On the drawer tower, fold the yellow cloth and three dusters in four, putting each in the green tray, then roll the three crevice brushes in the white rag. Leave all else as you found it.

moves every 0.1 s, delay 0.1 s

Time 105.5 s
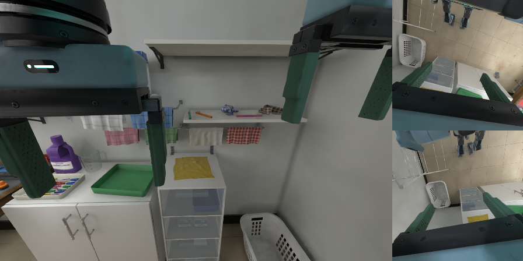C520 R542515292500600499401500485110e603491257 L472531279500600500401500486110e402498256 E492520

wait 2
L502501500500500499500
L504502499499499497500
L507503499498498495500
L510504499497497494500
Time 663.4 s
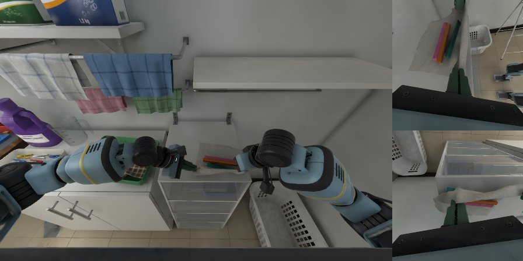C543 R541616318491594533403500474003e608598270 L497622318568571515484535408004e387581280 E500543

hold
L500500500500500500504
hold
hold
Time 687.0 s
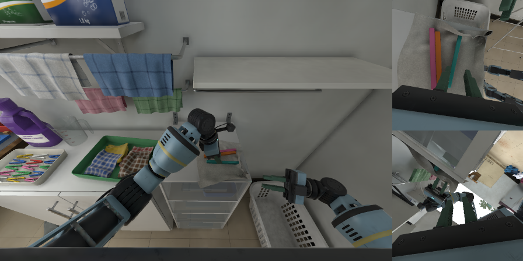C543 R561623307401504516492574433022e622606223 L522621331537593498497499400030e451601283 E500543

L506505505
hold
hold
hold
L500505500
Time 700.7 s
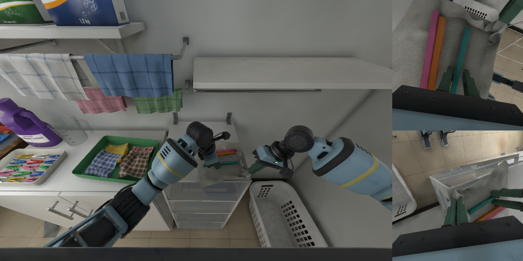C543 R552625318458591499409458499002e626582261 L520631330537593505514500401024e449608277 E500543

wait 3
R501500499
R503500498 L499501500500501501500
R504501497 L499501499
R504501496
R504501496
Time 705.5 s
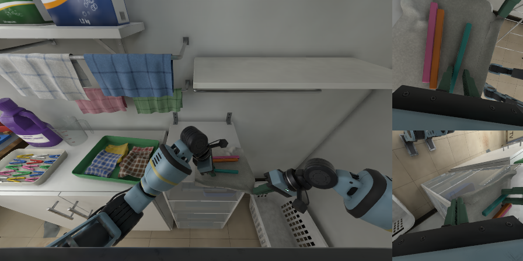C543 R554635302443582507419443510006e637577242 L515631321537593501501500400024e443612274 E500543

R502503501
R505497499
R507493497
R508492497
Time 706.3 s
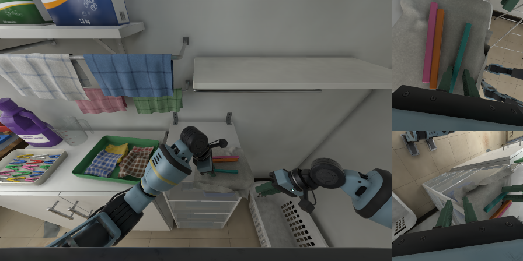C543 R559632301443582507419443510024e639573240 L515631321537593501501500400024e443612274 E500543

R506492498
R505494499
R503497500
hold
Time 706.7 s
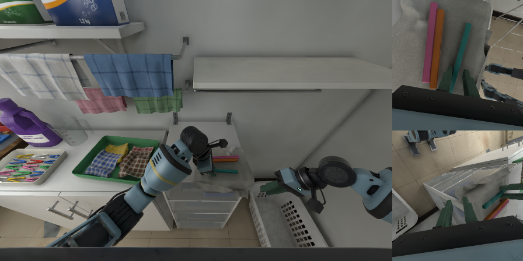C543 R561629301443582507419443510024e640569238 L515631321537593501501500400024e443612274 E500543

hold
hold
R500500500
hold
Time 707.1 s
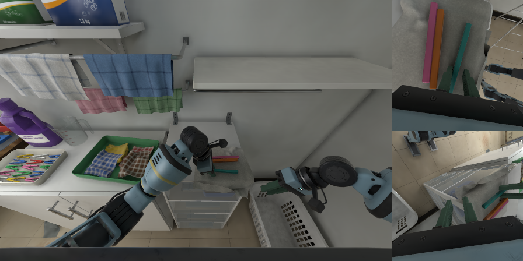C543 R562629301443582507419443510024e641569238 L515631321537593501501500400024e443612274 E500543

hold
L500502499500499499500
L500502497
L500503495499498500500
L500503494499497500500
L499503493500496500500
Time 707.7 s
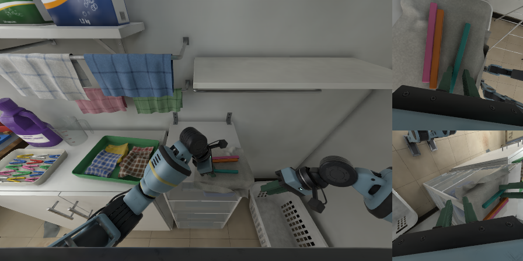C543 R562629301443582507419443510024e641569238 L515631320538593501503500400024e443613273 E500543

L499503493500497500500
L499503494500498500500
L499503495499498500500
hold
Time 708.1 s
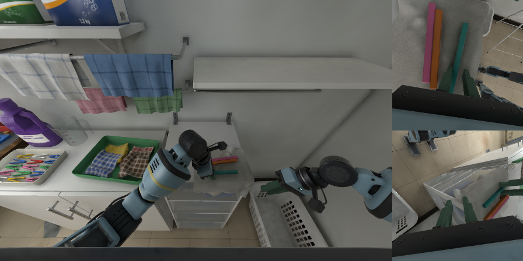C543 R562629301443582507419443510024e641569238 L515631318538592503507500400024e442614271 E500543

L500503498
L500503499500500501500
hold
hold
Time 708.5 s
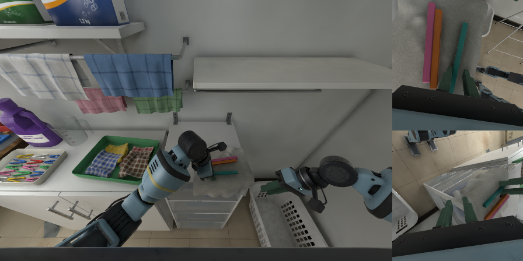C543 R562629301443582507419443510024e641569238 L515631317538592503508500400024e442615270 E500543

hold
hold
hold
hold
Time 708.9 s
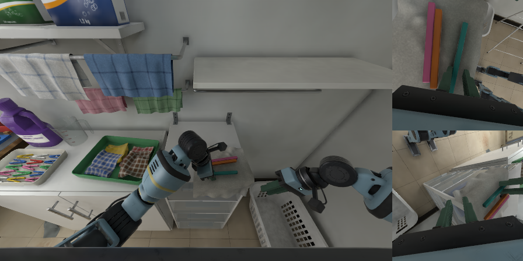C543 R562629301443582507419443510024e641569238 L515631317538593503508500400024e442615270 E500543

hold
hold
hold
R500494504 L500498499
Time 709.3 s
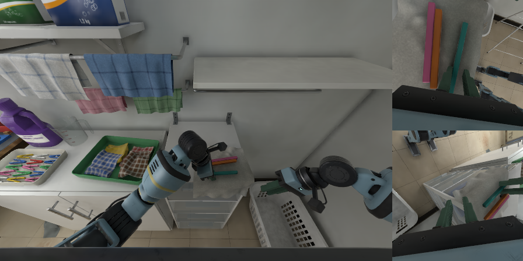C543 R562629301443582507419443510024e641569238 L515631317538593503508500400024e442615270 E500543

R499487509500500500496 L499492499500500500497
R498483514 L498485500
R497483519500501500492 L497483502500498499497
R495485525500502500500 L495484506500495497500
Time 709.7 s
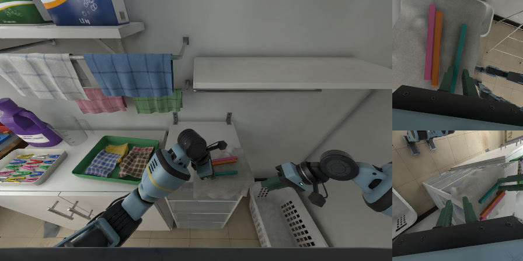C543 R561624304443582507419443510024e640570240 L514627316538593503508500400021e443614271 E500543

R493488529500503500489 L494487511501493496496e495498503
R491490532500504500500 L492490518501492495500
R489492535500504500497 L492490524501491495497
R488494535500504500500 L492492527501491495500
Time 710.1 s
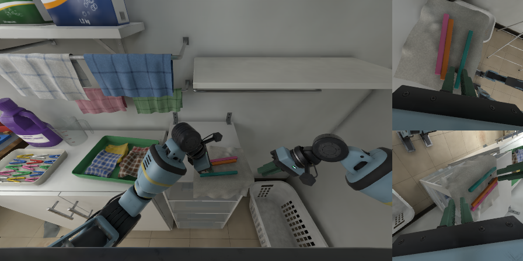C543 R558619316444582510419443514013e635576249 L511622321542590508518500402015e441613272 E500543

R488496535500504500500 L493494528501491495497
R488498534500504500500 L493497528501491496500
R488501532501504500497e483506524 L493501526502491496500
R488507530501504500500 L494506525502491496500
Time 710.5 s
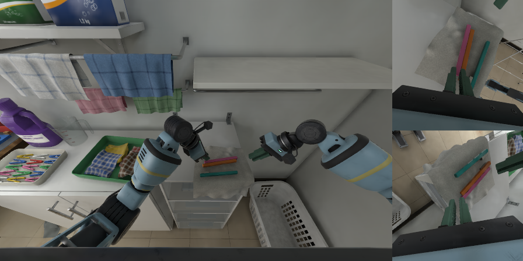C543 R553617331444582512420443519010e627582261 L508619333546587515531500405008e441611275 E500543

R489512529500503500495 L494510525502492496492
R489516527500503500500 L495513524502492496500
R489517525501503500500 L496516523502493497500e497501499
R491516519501503500500 L497515518501494498500e497500500
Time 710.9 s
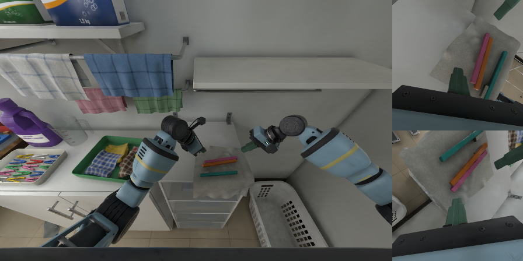C543 R548621343445582515421443522000e618585270 L505623343549584523542500409000e440612274 E500543

R494512513 L498511514501496498500
R497507507 L499506507
hold
L500500500500499500500
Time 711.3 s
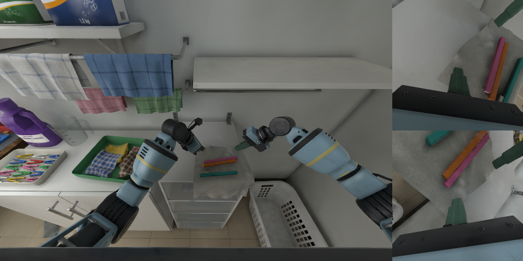C543 R545627349445582517422443524000e613588273 L505628349550582527547500412000e440612274 E500543

hold
hold
R499502500 L499502500
R499504500 L499503500
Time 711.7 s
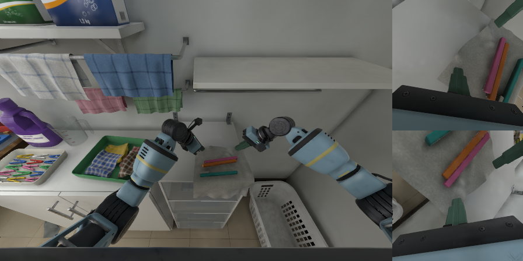C543 R545627350445582517422442524000e613588274 L505628350550582527548500412000e440612274 E500543

R499505500499501500500 L499504500
R499505500 L499503500500500499500
R499505499 L499504500
R499505499 L499503500
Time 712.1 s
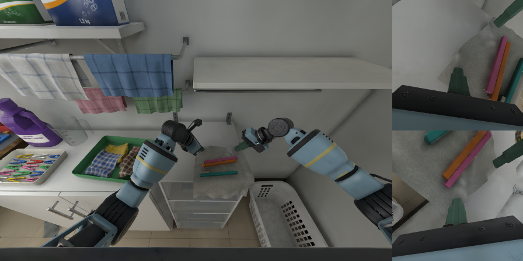C543 R545628350445582517422443525000e613588274 L504629350550582527548500412000e439612274 E500543

L499502500
L499501501501500500500
hold
L500500500
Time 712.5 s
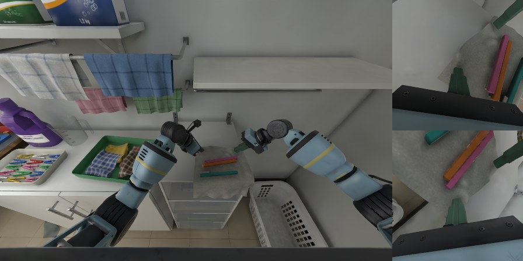C543 R544630349445582517422443525000e613589273 L504630350550582528548500412000e439613273 E500543

hold
R500501500
L500501500
R500502500 L500502500
R500502500 L500503500
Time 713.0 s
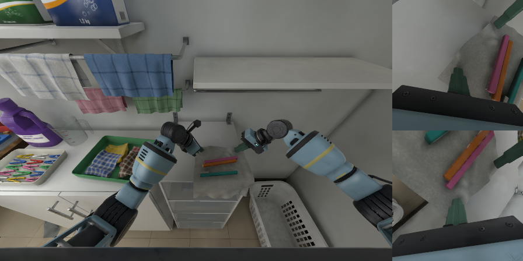C543 R544630349445582517422443525000e613589273 L504630350550582528548500412000e439613273 E500543

R500502500
R500502501 L500503500
R500502502 L500503502
R500502504 L499503504
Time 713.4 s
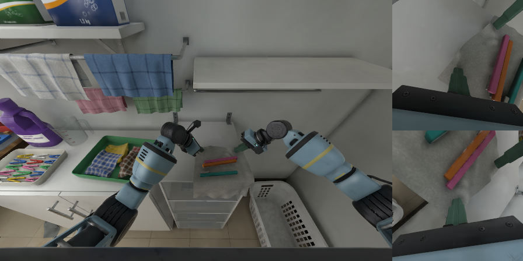C543 R544631350445582517422443525000e612589273 L504630350551581528548500412000e439613273 E500543

R500502508 L498502507
R500502510 L497502510
R500502511 L497502511
R500502511 L498502511
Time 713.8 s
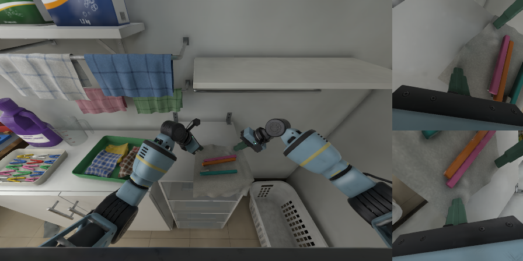C543 R544631353445582517422442525000e611589275 L503630353551581528548500412000e439612275 E500543

R500501510 L498502511
R500501510 L497502511
R500502511 L497502511
R500502511 L497502511
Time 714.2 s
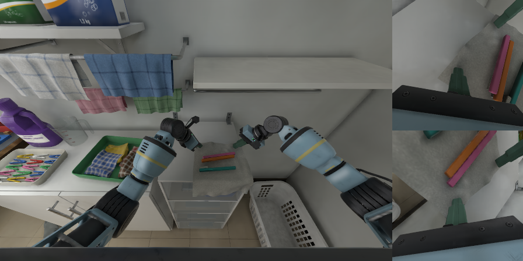C543 R544631357445582517422443525000e608589278 L502630357551581528548500412000e440609277 E500543

R500501510 L497501511
R500501510 L498502510
R500502511 L498502510
R500501510 L498502510
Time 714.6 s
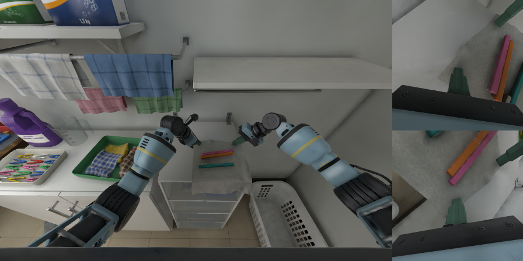C543 R544631361445582517422443525000e605588281 L501630361551582528548500412000e440607280 E500543

R500501508 L498502509
R500502506 L499502507
R500502504 L499502504
hold
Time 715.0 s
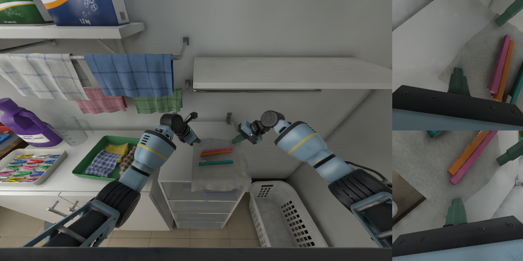C543 R544631364445582517422443525000e602588283 L500630365551582528548500412000e441604282 E500543

hold
hold
R500501501 L499502502
R500502504 L499502504
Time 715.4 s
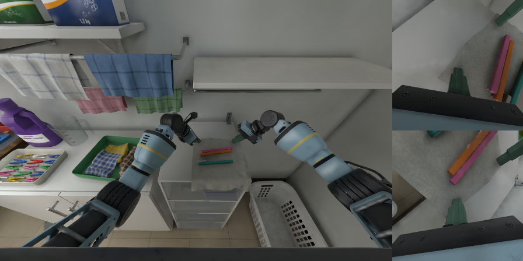C543 R544631365445582517422443525000e602587283 L500630365551582528548500412000e441604282 E500543

R500502507 L499502506
R500501510 L500502508
R500502510 L499502508
R500502509 L499502507
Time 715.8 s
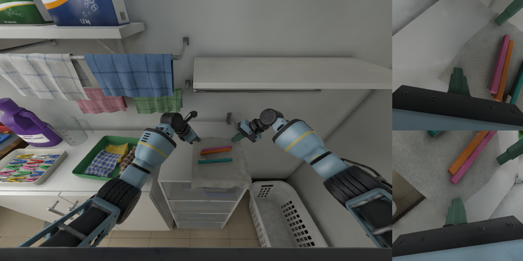C543 R544631368445582517422443525000e600587285 L500630367551582528548500412000e442603283 E500543

R500502506 L500502505
hold
L500502501
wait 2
L500494500500500500510
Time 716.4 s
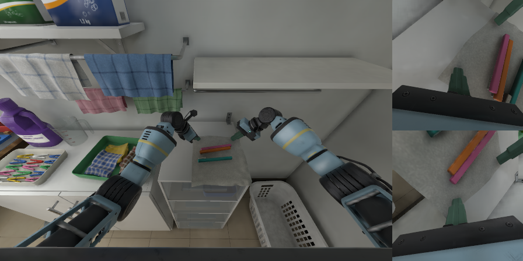C543 R544631370445582517422443525000e597586287 L500630369551582528548500412000e442601285 E500543

L501487498499500501516
L504481495499503502500
L509480492498507504510
L517480487498510506500
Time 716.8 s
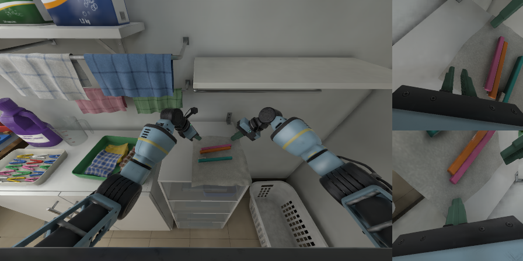C543 R544631369445582517422443525000e598586287 L500626367550583526547500411016e442600285 E500543

L525482482497511507511
L528487479497512507500
L528492479497512507506
L524501481498510507500
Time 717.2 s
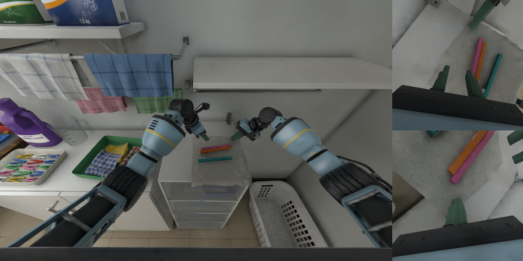C543 R544631370445582517422443525000e597586287 L510618361545588516532500405037e448594289 E500543

L519508484498509507503
L514511487498508505500
L510509491499505504500
L505507495500503502500
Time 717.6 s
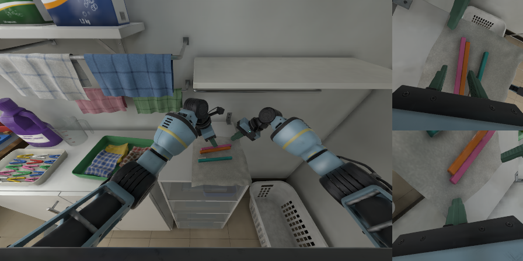C543 R544631370445582517422443525000e597586287 L518620354538592507518500402046e455591289 E500543

hold
hold
hold
L500504498500496500500
